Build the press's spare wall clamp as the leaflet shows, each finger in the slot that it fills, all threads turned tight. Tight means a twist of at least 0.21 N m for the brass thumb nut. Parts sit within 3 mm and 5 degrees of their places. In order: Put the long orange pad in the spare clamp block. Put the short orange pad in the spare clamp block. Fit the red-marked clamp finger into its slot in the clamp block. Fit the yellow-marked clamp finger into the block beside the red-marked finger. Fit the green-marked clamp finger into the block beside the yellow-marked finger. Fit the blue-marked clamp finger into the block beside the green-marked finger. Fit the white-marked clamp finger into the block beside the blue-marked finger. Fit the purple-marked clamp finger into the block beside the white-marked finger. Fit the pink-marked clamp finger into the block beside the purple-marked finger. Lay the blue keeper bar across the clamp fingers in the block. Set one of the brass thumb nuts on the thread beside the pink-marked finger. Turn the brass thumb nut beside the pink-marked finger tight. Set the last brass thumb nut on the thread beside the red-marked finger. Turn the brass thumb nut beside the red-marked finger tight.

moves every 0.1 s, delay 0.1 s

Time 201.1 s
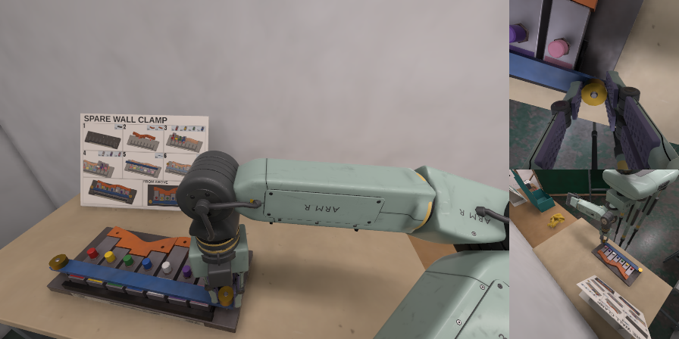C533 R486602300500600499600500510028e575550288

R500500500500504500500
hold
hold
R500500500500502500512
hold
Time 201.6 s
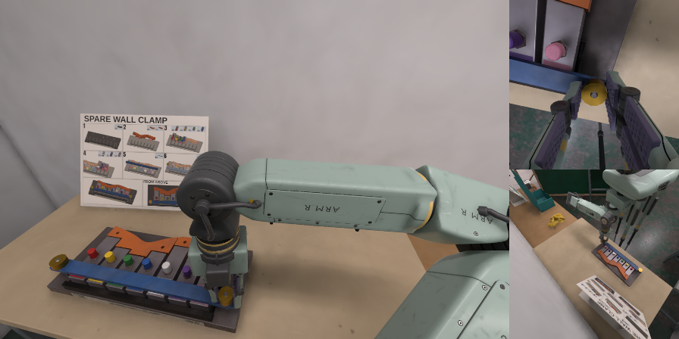C533 R486602300500600499600500507028e575549288

hold
hold
R500500500500500500500
hold
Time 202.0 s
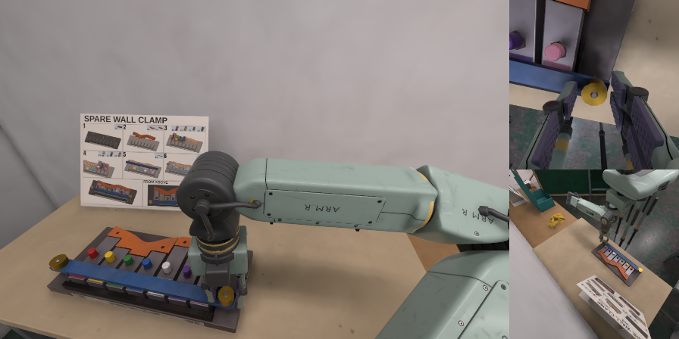C533 R486602300500600499600500506040e575549288

R500498500
R500494500
R499483500500500500540
R498470500
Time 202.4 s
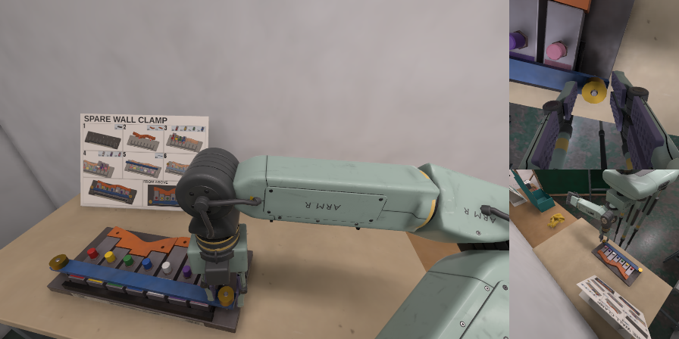C533 R485597300500600499600500506043e574547287

R494460503e490485503
R487454507e482479508
R485454508e480477507
R490457505501500500500e483480502
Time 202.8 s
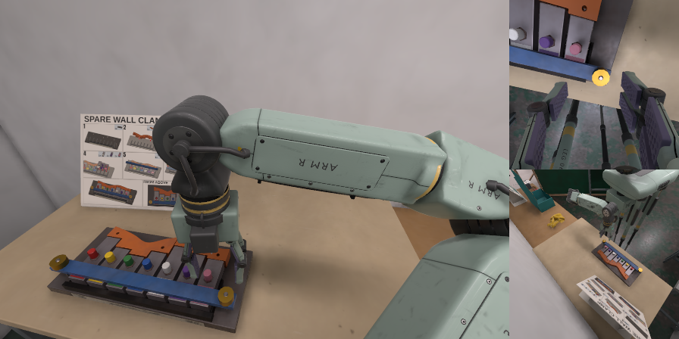C533 R481580303500600499600500506072e568539289

R495466502
R498479500
R499491500
R500497500
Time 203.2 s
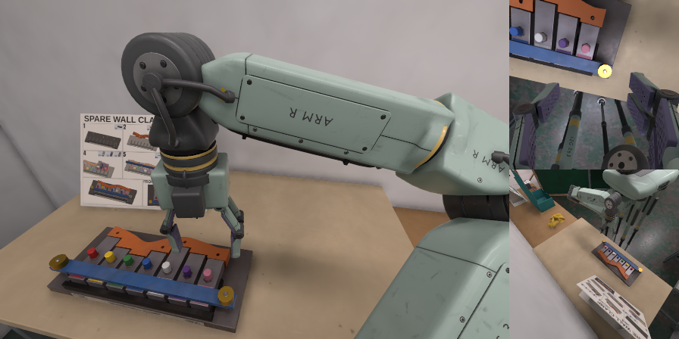C533 R480570303499600500600501506080e565535288

hold
hold
hold
hold
